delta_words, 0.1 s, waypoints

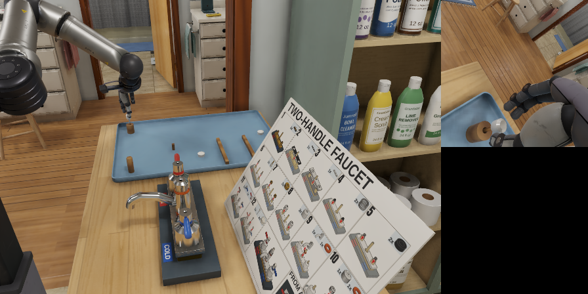R -308 479 1056, 0 100 0, -42 0 91, 28, tips 13 19 105, 20 60 105, 5 59 105, -8 34 55. Base. Camera 1438, -1 50 86, 100 1 0

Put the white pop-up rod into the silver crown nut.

R down 13 tipaway 0 close 1t500500500i500500500m500500500r500500500 B500500500
